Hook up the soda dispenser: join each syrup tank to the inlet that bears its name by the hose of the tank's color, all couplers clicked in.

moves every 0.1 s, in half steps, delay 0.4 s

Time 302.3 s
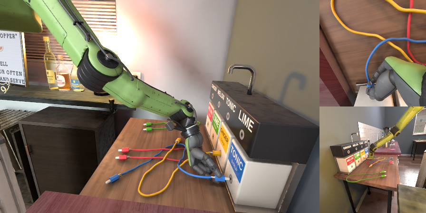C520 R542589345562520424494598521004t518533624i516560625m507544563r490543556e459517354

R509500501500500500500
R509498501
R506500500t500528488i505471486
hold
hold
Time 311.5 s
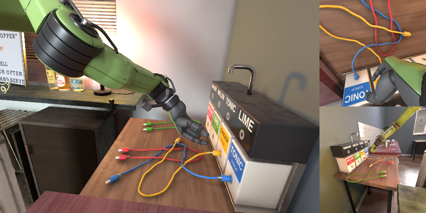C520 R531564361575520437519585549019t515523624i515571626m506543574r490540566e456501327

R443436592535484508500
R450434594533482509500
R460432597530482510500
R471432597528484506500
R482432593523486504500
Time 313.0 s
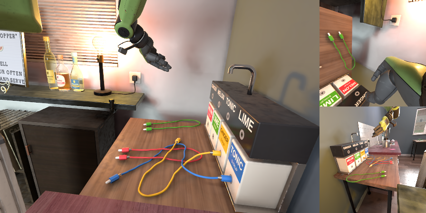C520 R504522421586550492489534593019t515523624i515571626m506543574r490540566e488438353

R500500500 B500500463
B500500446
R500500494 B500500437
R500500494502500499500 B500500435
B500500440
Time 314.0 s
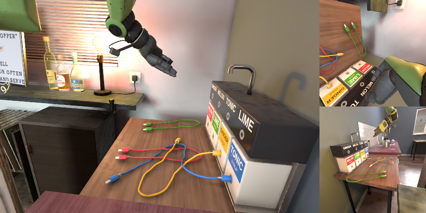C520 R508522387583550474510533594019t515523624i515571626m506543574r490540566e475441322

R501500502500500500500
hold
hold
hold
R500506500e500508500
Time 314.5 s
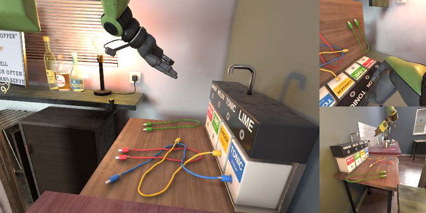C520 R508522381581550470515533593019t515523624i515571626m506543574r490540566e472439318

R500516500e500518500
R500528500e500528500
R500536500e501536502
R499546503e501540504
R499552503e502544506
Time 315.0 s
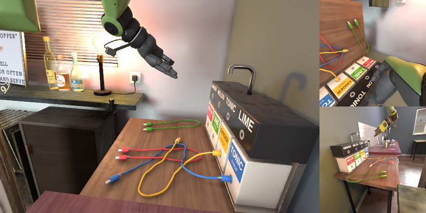C520 R508522381581550470514533593019t515523624i515571626m506543574r490540566e472440319

R499558503e504544505
R500556500e501546504
R498554501e501546502
R499548503e500546500
R499550503e501546502
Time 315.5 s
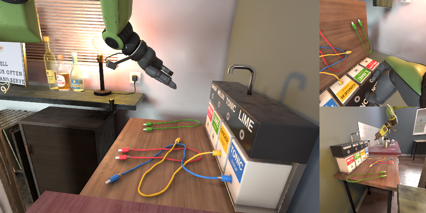C520 R508532381581550470514533593019t515523624i515571626m506543574r490540566e473449319

R499552503e500546500
R499552503e500546500
R499550503e500546500
R499548503e500546500
R499548503e500546500
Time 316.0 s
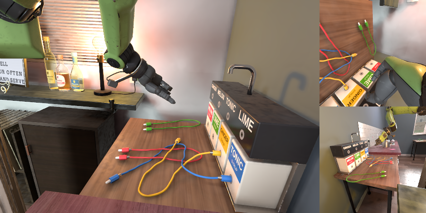C520 R508545381581551470514533593019t515523624i515571626m506543574r490540566e473461319

R499548503e500546500
R499552503e500546500
R499550503e500548500
R500550500e500548500
R499550503e500548500
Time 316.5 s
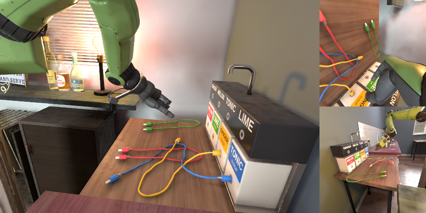C520 R508558381581551470514533593019t515523624i515571626m506543574r490540566e473474319

R499550503e500546500
R499550503e500546500
R499550503e500548500
R501546502e499548498
R501538502e498548494
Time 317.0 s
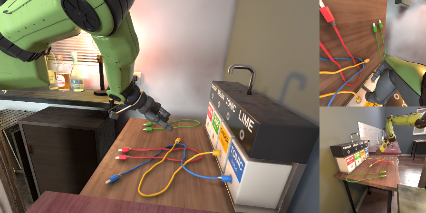C520 R508570381581551470514533593019t515523624i515571626m506543574r490540566e473486319

R498528501e498538494
R498516501e499522498
hold
hold
R501500502501500502500i500499500
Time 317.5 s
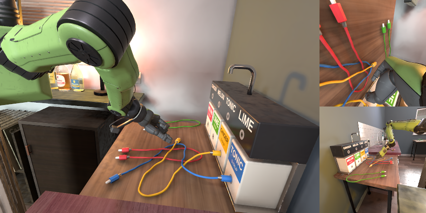C520 R508583381581550470514533593019t515523624i515571626m506543574r490540566e473501319

R495504515507498508500t500503499i500496499
R490506530516496515500t501512497i501488497m500500498r500500499
R484508547525496525500t500503499i500496499m500500501r500500501
R480508559529494532500t500510498i501490498m500500499r500500498
R476504567530492540500t500498501i500502501m500500501r500500501
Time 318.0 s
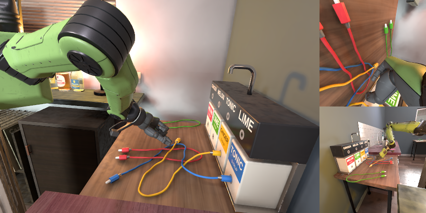C520 R508584382581551470514532594019t515523624i515571626m506543574r490540566e473500320

R476500565529494547500t501507499i501492498m500500498r500500498
R473496559524494551500t500493502i499507502m500500501r500500501
R472496551518494553500r500500501
R471494541512494553500t499493502
R469492531505494554500
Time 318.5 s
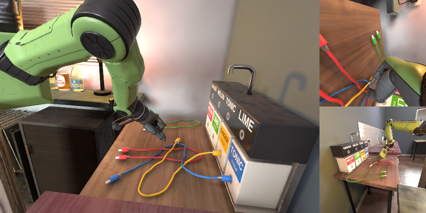C520 R503587394568572486505515599005t516532622i516561624m506543573r490540565e475494326

R468492517502494555500
R465494503498494556500
R463496488495494555500
R461498476495494555500
R459500466495492555500
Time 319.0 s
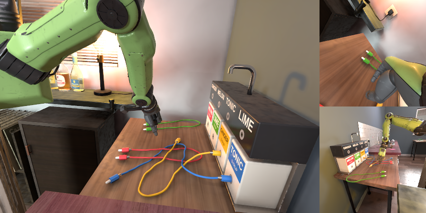C520 R494586407524597500496501600014t515526625i515567626m506543574r490540566e476481339

R458500456495492555500
R457500450497492553500
R460500447498492550500
R464500445500492545500
R469502448500494539500
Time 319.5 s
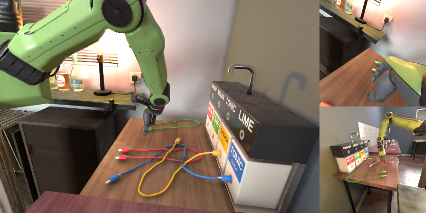C520 R483585404480598497491501600015t515526625i515567626m506543574r490540566e477483340

R475512456500496528500
R481518467500498517500
R488514481499500509500
hold
hold
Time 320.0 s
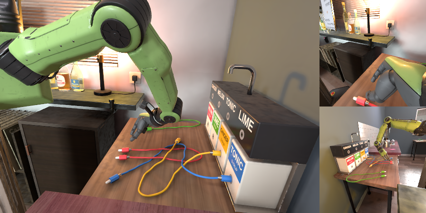C520 R473585390442581494485496599015t515526625i515567626m506543574r490540566e479492335

hold
hold
R498516501498502494500
R496530501498504490500
R496536500498504488500
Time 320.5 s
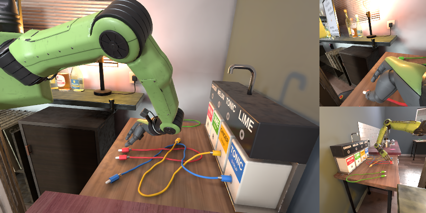C520 R470587386435576493485495599015t515526625i515567626m506543574r490540566e479496333

R497532499496504489500
R499528498496504491500
R498522501497504493500
hold
hold
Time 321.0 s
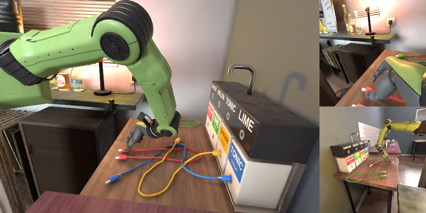C520 R469592386439579494486497599015t515526625i515567626m506543574r490540566e480497333

hold
Rt500506500i500496500
Rt500507500i500495500
Ri500495500
Rt500505500i500494500
Rt500503500i500494500
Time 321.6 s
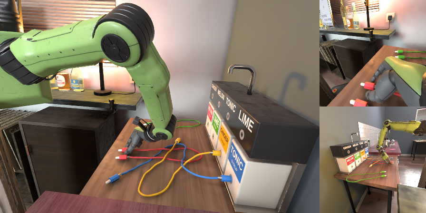C520 R469597385443582493489500599015t515526625i515567626m506543574r490540566e480498334

Rt501511496i502489496m500500499r500500499
R500502500t502522491i504479491m500500497r500500497
Rt504532485i506471485
R500498500m500500497r500500497
R500488500501498504500t503530487m500500497r500500497
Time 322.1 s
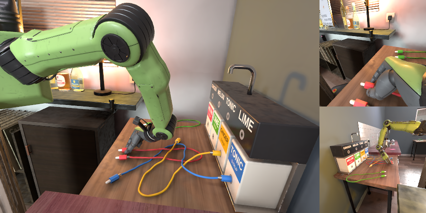C520 R469597385443582493489500599006t515532625i515562626m506543574r490540566e480498334

R503478501502496506500m500500497
R503468501504496509500m500500497r500500497
R501460502505496513500
R500460500503496514500t504530487m500500497r500501497
R502464499502496510500
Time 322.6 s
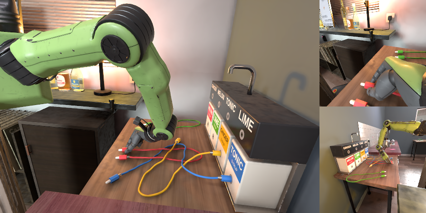C520 R469596385442581493488499599003t515534624i516560625m506543570r490540562e480498333

R500478500500496506500
Rm500500497r500501498
hold
hold
Rm500501499r500501499
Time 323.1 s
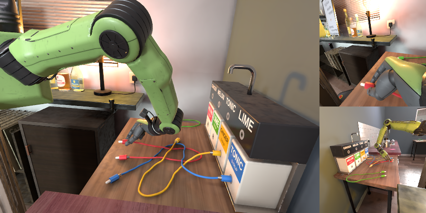C520 R470587386435576493485495599003t515534624i516560625m506544566r490541558e479496333

R502500499500502500500
R510502503500514500500
R522504507500526500500
R535504512501540497500
R548504520503548492500
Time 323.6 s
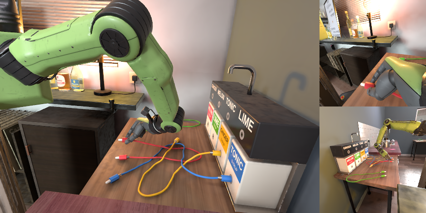C520 R470586386434575493484495599003t515534624i516560625m506544563r490543556e479496334

R560502528508554488500
R567498534513554482500
R574490538515554477500
R579482538516552475500
R581472540519552471500
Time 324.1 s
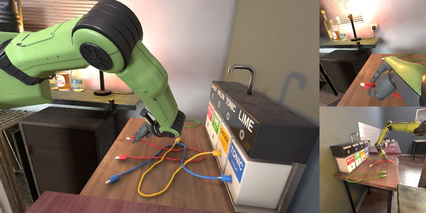C520 R480587390439577518519492598004t515534624i516560625m507545563r490543555e474502320

R583466537519550471500
R585456532518550469500
R583448526518550469500
R581440522518552469500
R576434514516552470500
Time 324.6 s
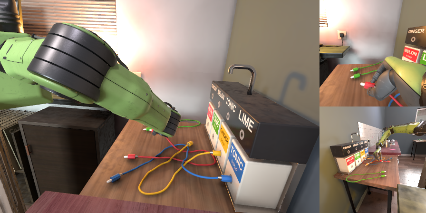C520 R501581401473582551556470577004t515534624i516560625m507545563r490543555e465513308

R573426506515552471500
R568422498513554473500
R560420488515556477500
R552418480514556482500
R541420474515556488500
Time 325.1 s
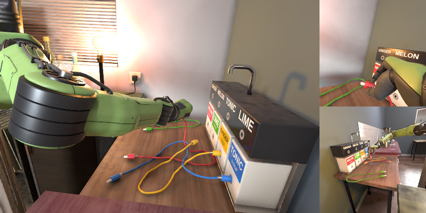C520 R521567407516576564571447546004t516534624i516560625m507545563r490543555e461525304

R531424469515556494500
R521434464517554500500
R512444463518552508500
R502456467524550517500
R496468472528546523500
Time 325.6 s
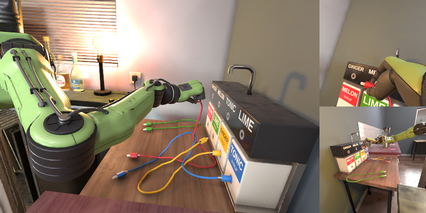C520 R537544400559562552573432497004t516534624i516560625m507545563r490543555e460545309

R492484479532540528500
R491500488536536531500
R493514503539530534500
R497524514541528534500
R499534526543524533500
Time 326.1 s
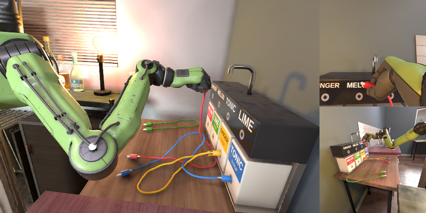C520 R538535393568562538572450453004t516534624i516560625m507545563r490543555e466561329

R505540535544524532500
R508544542546524532500
R512550547546526532500
R514558553544526530500
R516564558544528530500
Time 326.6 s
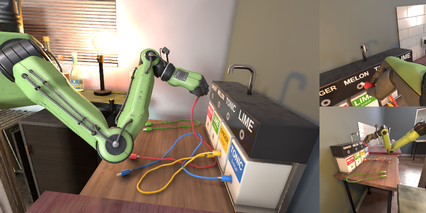C520 R537541398559565548566494425004t515534624i516560625m507545563r490543555e469568351

R517570560543530529500
R517578562541532529500
R515586563539534528500
R514592563537536529500
R510594560532536528500
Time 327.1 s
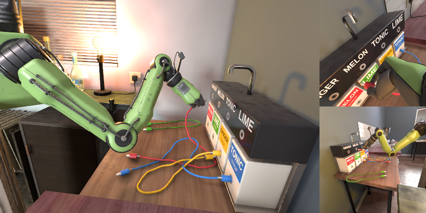C520 R540557412555559559542542419004t515534624i516560625m507545563r490543555e468573369

R508588555529534525500
R511572545520530520500
R517554534515522516500
R525532520506512510500
R526514507501506504500t508530487
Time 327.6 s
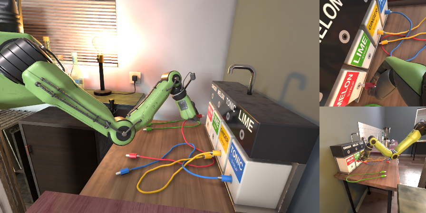C520 R544580428560555558503571430004t513534624i516560625m507545563r490543555e463575383

R517502500
hold
hold
R500500500
hold
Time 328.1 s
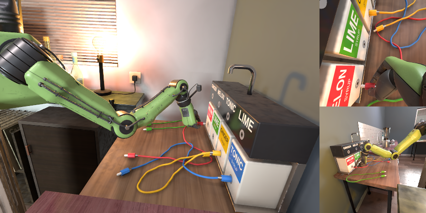C520 R549588433562556555490575435003t513534624i516560625m507545563r490543555e465572388

R502500499500502500500
R502498499504508500500
R503500501508514499500
R503500501511518500500
R503502501511518500500
Rt506531486i506471486
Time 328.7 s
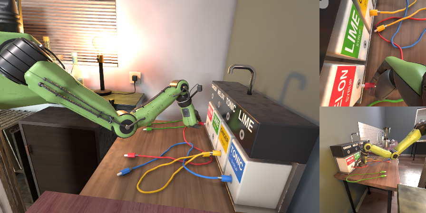C520 R550588432562556555490575435004t513534624i516560625m507545563r490543555e465571388

R502500499502504499500
R504498499
R508498499
R511500500
R510500498
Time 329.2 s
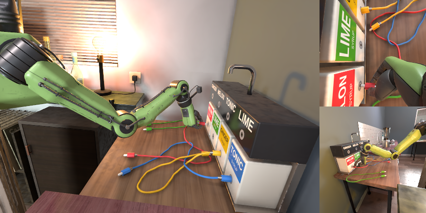C520 R551588432569552551482580443004t513534624i516560625m507545563r490543555e465571389

R506500500
hold
hold
hold
R507496502t508534484i507466483
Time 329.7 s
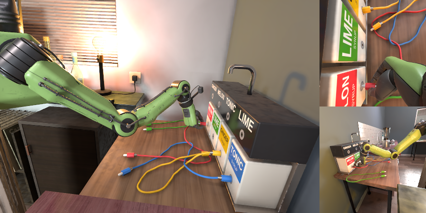C520 R552588432569552550482580442003t511534624i516560625m507545563r490543555e466570389

R511494502t508536483i507465482
R519492504
R525492503i508463480
R529490504t510532484i507463480
R527488505
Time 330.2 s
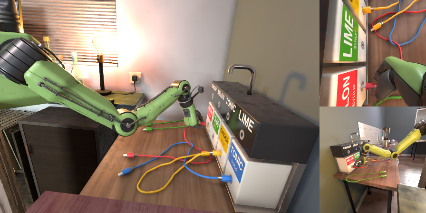C520 R553588432569552550482580442003t510535623i515561625m507545563r490543555e466570389

R529488502t510533483i508462480
R528492500
R527490503
R526488505
R526492507t511528485
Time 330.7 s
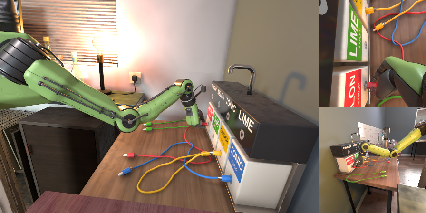C520 R555587432568553550481579442000t509540622i515565626m507545563r490543555e468567390

R527496505
hold
R526496501
R517500500
R506504498
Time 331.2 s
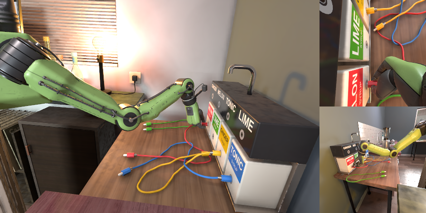C520 R555586433568554550480579442000t508543621i514568626m507545563r490543555e469566391

R499506498
R497506497
hold
R500504500t508531484i508461481
hold
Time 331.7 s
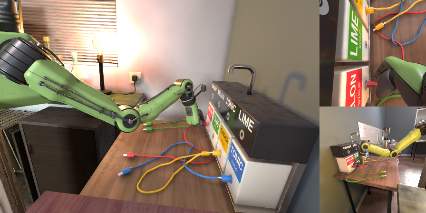C520 R555586432569553550481579442000t510542621i515567626m507545563r490543555e468567391

hold
R505498502t508533482
R510494505
R515492505
R519492505
hold
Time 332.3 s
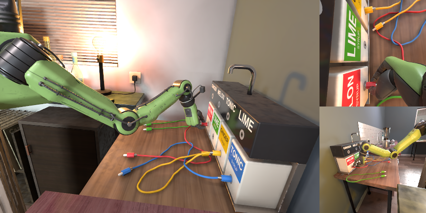C520 R554587432570552550482580442001t511539623i515564626m507545563r490543555e467569389

R517492504t509530484
Rt509528486i508458480
hold
R514494503
R511496502
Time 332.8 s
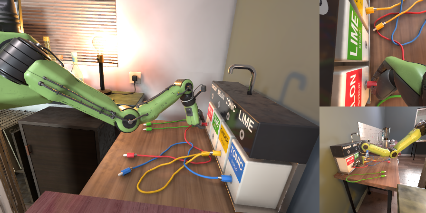C520 R555587432569553550481579442000t509541621i515566626m507545563r490543555e468567390

R507498502
R501500502
R499500503
R499500503t508530484
hold
hold
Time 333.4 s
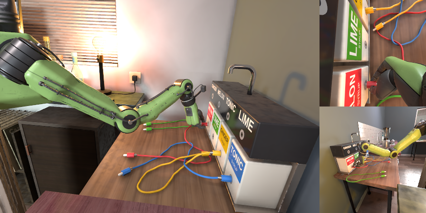C520 R555587432569553550481579442000t510541622i515566626m507545563r490543555e468567390

Rt506524489i505469487
Rt502508497i501489497
Rt500499500i500501500
Rt500498500i500502500
Rt500497500i500503500
Rt500496500i500503500
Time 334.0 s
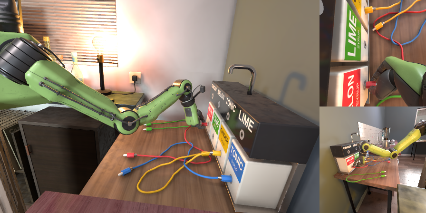C520 R554587432569552550482580442000t511540622i516565626m507545563r490543555e467569390

Rt502490501i500504499m500499505r500498504
Rt503491501i500502499m500498507r500499505
Rt503493501i500499499m500498508r500500507
Ri500497500m500500506r500499506
Rt501498501i500497500m500501504r500499506
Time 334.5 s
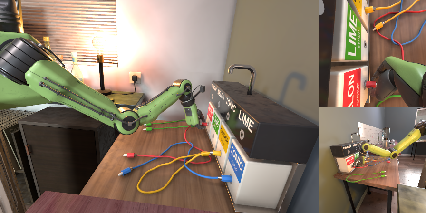C520 R554587433569551550482580443006t511536623i515569626m507545563r490543555e467569390

R491504499500496494500m500500502r500498505
R480508499502492489500i500498500m500501502r500499504
R472512500501490487500t501500500i500497500r500499503
R472508500502492489500i500499500r500500502
R483506500501494491500
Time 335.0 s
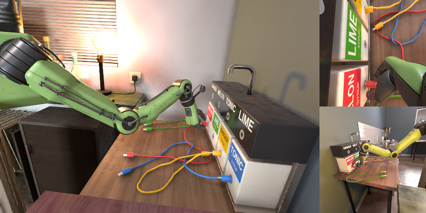C520 R554587433569551550482580443015t514527624i515570626m507543572r490541564e467569390

Rr500501500
R498502501r500501499
hold
Rt500504500i500495500r500500499
R497502499501498497500t500505500r500500499
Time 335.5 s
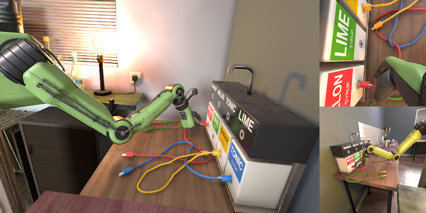C520 R549588433570544556494582443015t515526624i515568626m507544574r490539568e461577385

R499502498500496494500i500494500
Rt500504500i500494500
R499500498t500504500i501494500
Rt500504500i501494500
Rt500504500i501494500
Rt500504500i500499500
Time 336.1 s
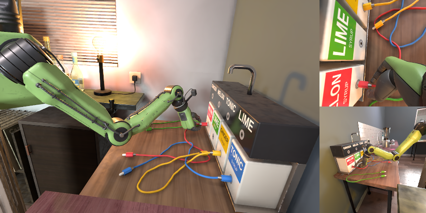C520 R549589433570543557497582443008t515530624i515563626m507544574r490540566e460578384

Rt500504500i500500499
R501498502t500501500i501495499
R508494503499506509500t501510496i502485495m500500499r500500498
R513488506498510518500t502520491i504474490m500500497r500500497
R517486506499510513500t504530486i507466483
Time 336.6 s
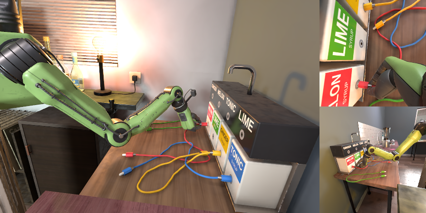C520 R549589432570542557498582443000t515535625i516557626m507544574r490540566e460578384

R519490504m500500497r500500497
Rm500500497r500500497
Ri507466482m500500497
Rt505528487m500500497r500500497
Rm500500497
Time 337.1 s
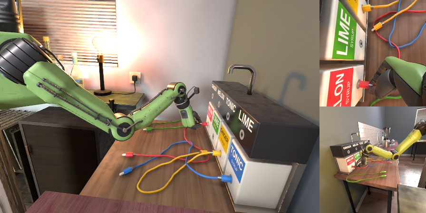C520 R550588433569549553488581442000t514539623i516556626m507544572r490540564e463574388

Rm500500497r500501497
hold
Rm500500497r500501498
R518494502
R522494502m500501498r500501498
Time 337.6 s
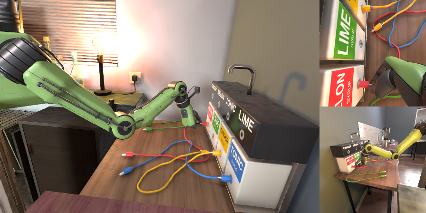C520 R550588433569549553487580442000t514539623i516556626m507544567r490540560e464573388

R523494500
R523496498
R523496498501500497500
R523492500
hold
